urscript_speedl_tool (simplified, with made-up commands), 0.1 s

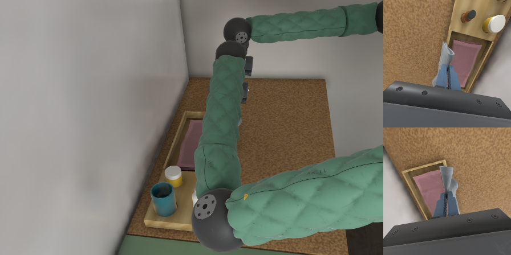R 74 688 1129, -10 100 2, 97 10 -21, 5. L 40 688 969, -10 99 2, -97 -10 21, 5. Base. Camera 875, -6 59 80, 99 10 0

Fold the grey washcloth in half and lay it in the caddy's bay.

right: speedl(in_tool([-0.021, -0.122, 0.104, -0.15, -0.02, 0.05]), a=5)
right: rq_move(244)
left: speedl(in_tool([0.034, 0.124, 0.103, 0.09, -0.07, -0.02]), a=5)
left: rq_move(241)
set_base([0.000, 0.000, 0.00])
